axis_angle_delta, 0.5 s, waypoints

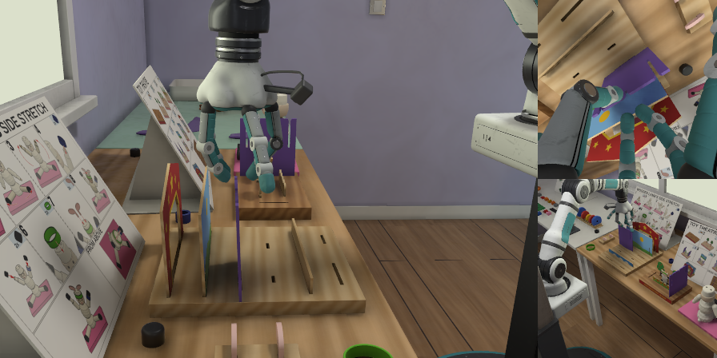R 699 152 193, 2 0 -100, 99 -15 2, 23, tips 0 -22 147, 112 -36 129, 11 15 146, -11 15 146, -112 -36 129. Base. Camera 812 851 399, -21 -93 -30, -98 22 2

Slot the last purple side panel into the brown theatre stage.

position: -0.6 0.1 -4.6; rotation: -0.50 0.87 0.04 0.2; gripper: 2.3; index: 0.0 0.0 0.0; middle: 0.0 0.0 0.0; ring: 0.0 0.0 0.0; little: 0.0 0.0 0.0
base: 0.0 0.0 0.0
